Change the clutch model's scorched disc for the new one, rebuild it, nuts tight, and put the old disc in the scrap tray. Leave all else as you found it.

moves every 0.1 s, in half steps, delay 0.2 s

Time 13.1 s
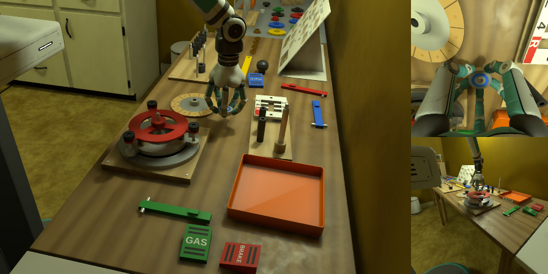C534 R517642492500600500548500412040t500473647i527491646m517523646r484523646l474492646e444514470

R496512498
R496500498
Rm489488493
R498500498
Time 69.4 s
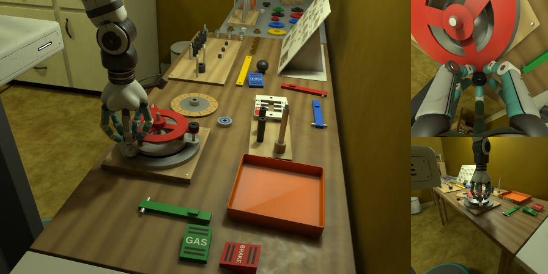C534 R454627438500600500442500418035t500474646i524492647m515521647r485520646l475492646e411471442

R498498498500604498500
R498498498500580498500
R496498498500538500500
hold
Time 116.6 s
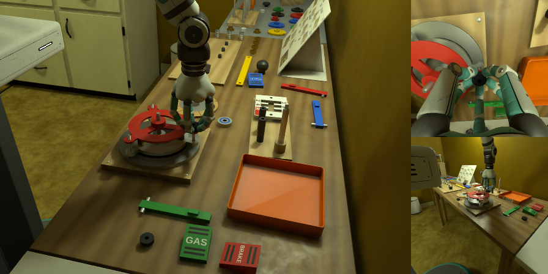C534 R494626450500600500549500413023t500480645i519495646m512515645r489515645l481493646e428485448

R496496498500396500500
R496496498500396500500
R496496496500396500500
R496496496498396500500
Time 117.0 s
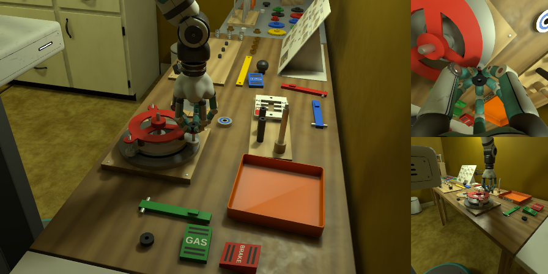C534 R494626450501600500596500473023t500480645i519495646m512515645r489516645l481493646e428485448

R498496498498396500500i484502492m492490494r508491494
R498496498500396500500
R498496496500396500500
R498496496500396500500
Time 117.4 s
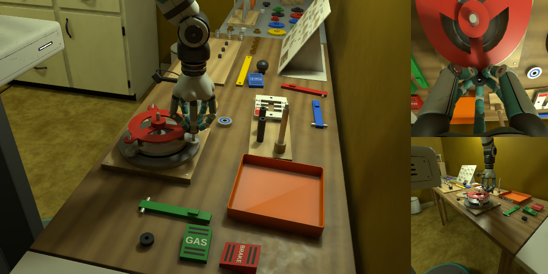C534 R494626450500600500586500550023t500480645i519495646m512516645r489516645l481494646e428485448

R498496498500396500500
R498496498500396500500
R498496496500396498500
R498496496500396498500
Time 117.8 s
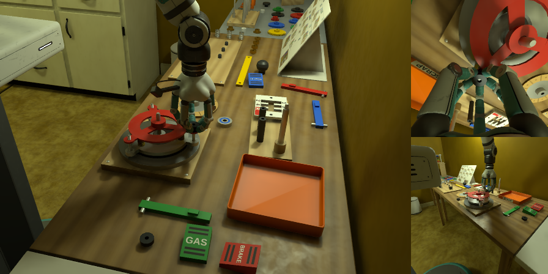C534 R494626450500600501515500599023t500481645i519495646m512516645r489516646l481494646e429485448

R498496498498396500500
R498496498498396500500
R498496498500396498500
R498496498500396498500
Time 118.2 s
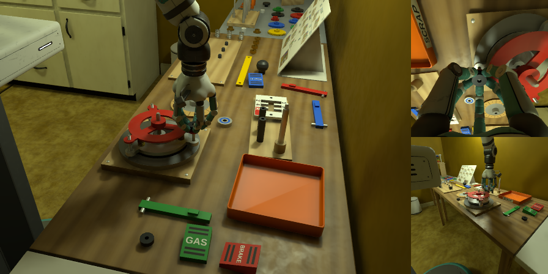C534 R494626450500600500448500586023t500481645i519495646m511516645r488516646l480494646e429485448

R498496498500396500500i484501492r509491493l515503492
R498496498500424500500
R498496498500466500500
Rt500507497i486500493m494492495r508493495l513503493
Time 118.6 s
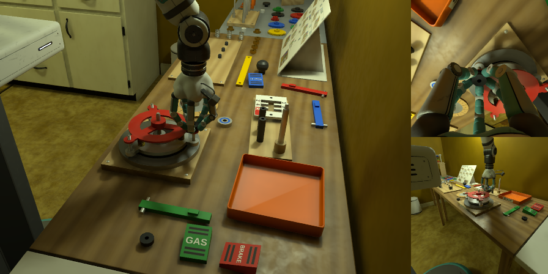C534 R494626450500600500403500526023t500480645i519495646m511516645r488516645l480493646e428485448

Rt500508496i485501492m493491494r509492494l515504492
Rt500505498i489500495m495495497r506495497l511503495
Rt500503499i495500498m498497499r503498499l505501498
R498498498500502500500t500500499i500501500m500499500r500499500l501500500
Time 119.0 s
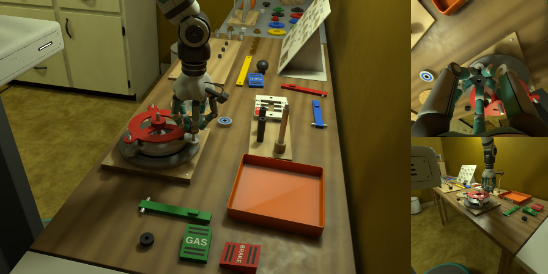C534 R494626450500600500402500518024t500480646i519495646m511516646r488516646l480493647e429485448

R498498498500504500500t500500499i501500500m500500499r500500499l500500499
R498498498500508498500t500499499m500501499r500500499l500500499
R498498498500534498500t500499500i500499499m500501499r500501499l499500499
R498498498500572500500t500498501i501499500m501501500r499501500l499499500
R498498498502596500500t500497500i503499500m502503500r498502500l497498500
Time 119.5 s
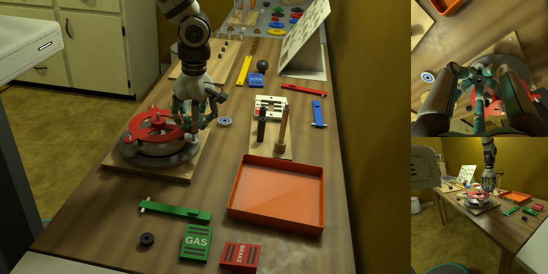C534 R494626450500600500405500530027t500478645i520494646m513517645r487518646l478493646e428485448

R498498498502602500500r498502500l498499500
R498498498500604500500t500499500m501501500
R496498500500604500500i502499500m500501500l499500500
R496498500500604500500t500499501i502499500m501501501r499501500l499500500
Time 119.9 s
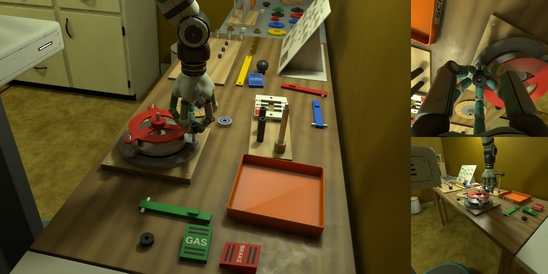C534 R494626450500600500443500582033t500475645i522494646m514519645r486520646l476492646e428485448

R498498498500604500500i502499500m501502501r499501501
R498498498500604500500t500498501l499500500
R498498498500604500500i501499500
R498498500500604500500
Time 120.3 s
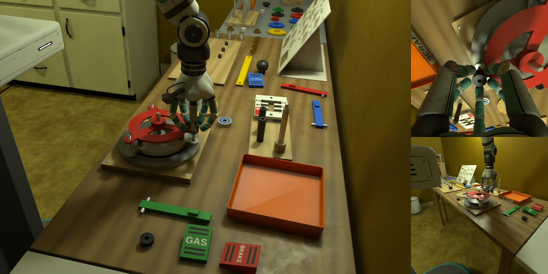C534 R494626450500600500519500598035t500475646i525493646m515521646r485521646l475492646e428485448

R498498500502604500500
R498498498502602500500
R498498498500602500500
R498498498500604500500
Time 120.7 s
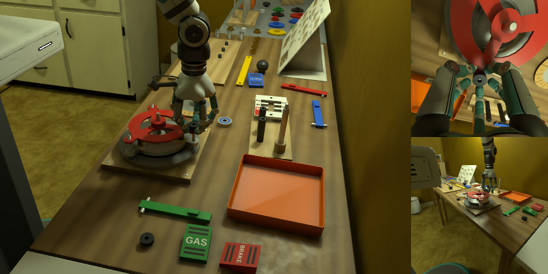C534 R494626450500600500584500555037t500473647i525492646m515521646r484521647l475491646e428485448

R498498498500604500500
R498498498500604500500
R498498500500604500500
R498498500500604500500
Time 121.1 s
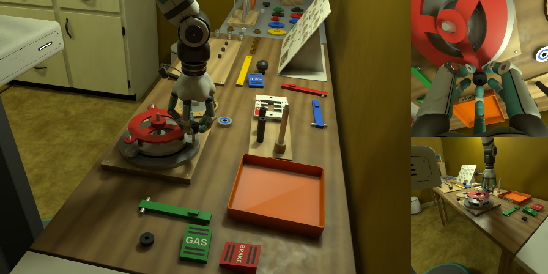C534 R494626450500600500595500470037t500473647i525492646m515521646r484521647l475492646e429485448

R498498498500604500500
R498498498500604498500
R498498498500604498500
R496496498500604500500
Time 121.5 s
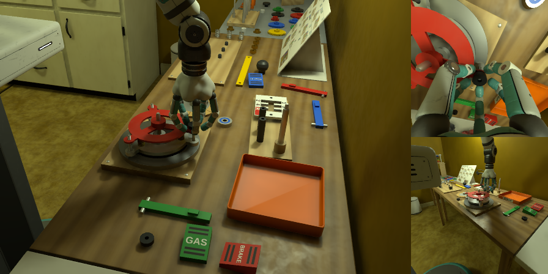C534 R494626450500600500545500411037t500473647i525492646m515521646r484521647l475492646e429485448

R496498498502604500500
R498498500500602500500
R498498498500602500500
R498498498500604498500
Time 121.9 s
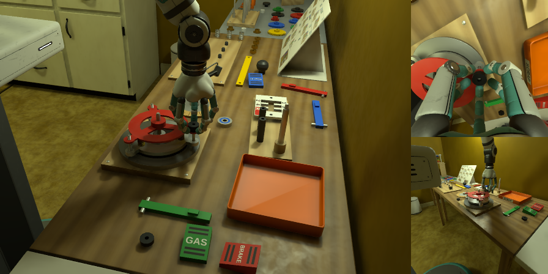C534 R494626450500600500477500403037t500473647i525492646m515521646r484521647l475492646e429485448

R498498498500604500500
R498498500500604500500
R498498500500590500500
R498498500500550500500
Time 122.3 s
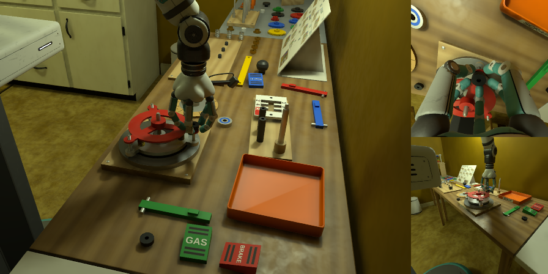C534 R494626450500600500410500457037t500473647i525492646m515521646r484521647l475492646e429485448

R498498498500516500500
hold
hold
Rt500503500i498501500m499499500r502498500l502501500
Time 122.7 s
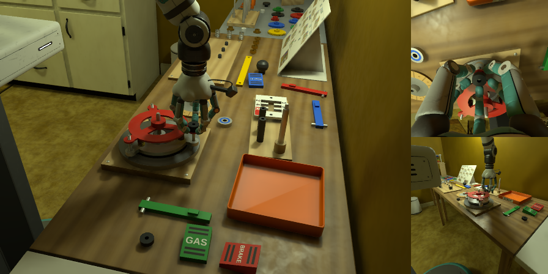C534 R494626450500600500402500478037t500473647i525492646m515521646r484521647l475492646e429485448

R498498498500496500500t500505500i496501500m498497500r503496500l504502500
R498498498500494500500t500506500i496501500m498496500r503496500
R498498498500486498500t500505500i495501500m498496500r503496500l504501500
R498496500500452498500t500500499i495502500m497496500r503496500l505501500
R496496500500416500500t500502499i499501500m499499500r502498499l502500500
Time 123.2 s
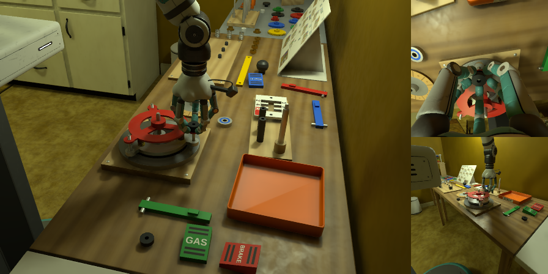C534 R494626450500600500403500475029t500478647i522493647m514518646r487518647l478493646e429485448

R496498498500400500500t500507497i494502497m496495497r505493496l506503497
R498498498500396500500t500511495i489503493m493490493r508489492l511505493
R498498498500396500500t500511495i486504492m492488492r509488492l514506492
R498498498500396500500t500511495r509488492
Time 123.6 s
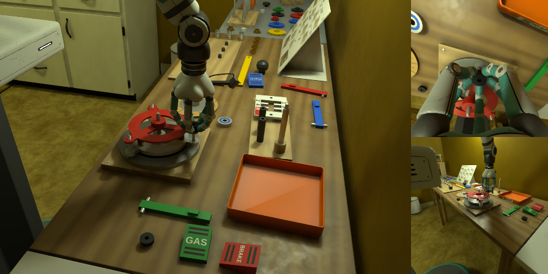C534 R494626450500600500445500417024t500480646i519495646m512517646r488516647l481492646e428485448

R496496498500396500500r509489492l512507493
R496496498500396500500i487502493
R498496496500396500500
R498496496500396500500
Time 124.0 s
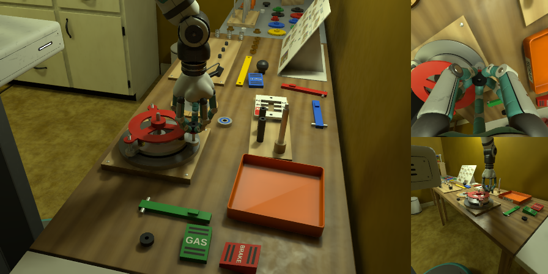C534 R494626450500600500511500401023t500481646i519495646m512516646r488516646l481492646e428485448

R498496498500396500500
R498496498500396500500
R498496498500396500500
R498496496500396500500
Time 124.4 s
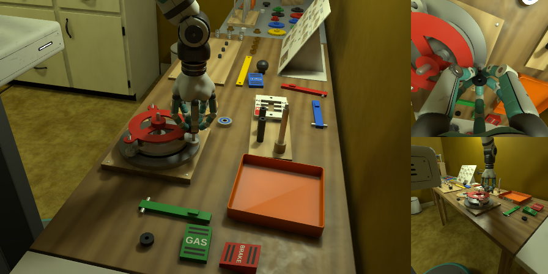C534 R494626450500600500584500446023t500481646i519495646m512516646r489516646l481493646e428485448

R498496496500396498500
R498496498500396498500t500511494m491490493
R498496498500396500500
R498496498500396500500
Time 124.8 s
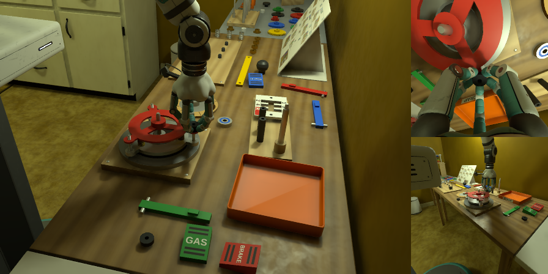C534 R494626450500600500599500513023t500481646i519495646m512516646r489516646l482493646e428485448

R498496498500396498500
R498496498500396498500
R498496498498396500500
R498496498498396500500
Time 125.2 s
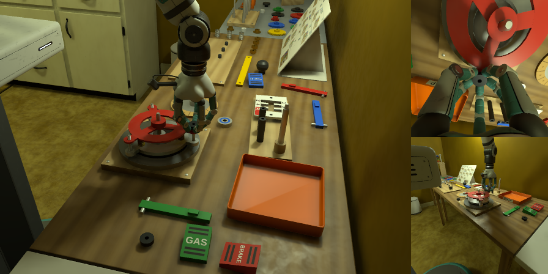C534 R494626450500600500560500580024t500481646i519495646m512517646r489516646l481493646e428485448

R498496498500396500500
R498496498502396500500
R498496498500396500500
R498496498500396498500
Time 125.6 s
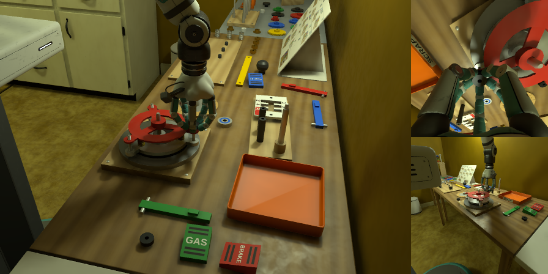C534 R494626450500600500485500599024t500481646i519495645m512517646r488516646l481493646e428485448

R496496498500396500500
R496496498500396500500
R496496498500398500500
R496496498500424500500
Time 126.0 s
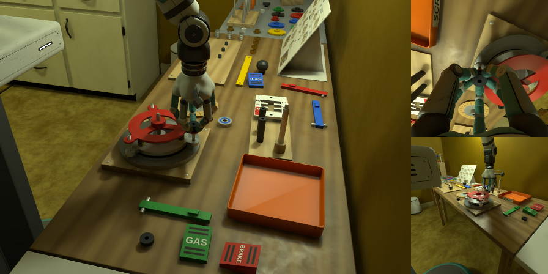C534 R494626450500600500419500559024t500481646i518495645m512517646r488516646l481493646e428485448

R496496498500466500500
hold
Ri488501494m491489493l511507493
Ri489501494m492490493
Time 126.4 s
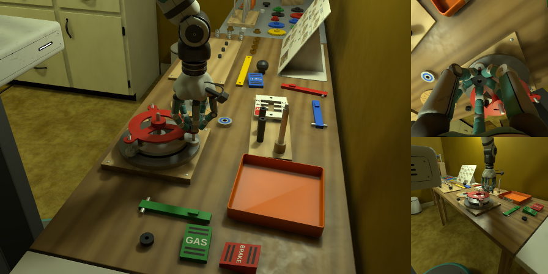C534 R494626450500600500402500518024t500481646i518495645m511517646r488516646l481493646e428485448

Rt500505498i495501498m496495497r504495497l505503497
R496496498500502500500t500499500i500501500m501500500r500500501l501500500
R496496498500504500500i501500500r500501500l499500500
R496498498500508500500m500501500
R496498498500534500500t500500499i501499499m500501499r500501499l500500499
R498498498500572500500t500499499m501502499r499501499l499500499
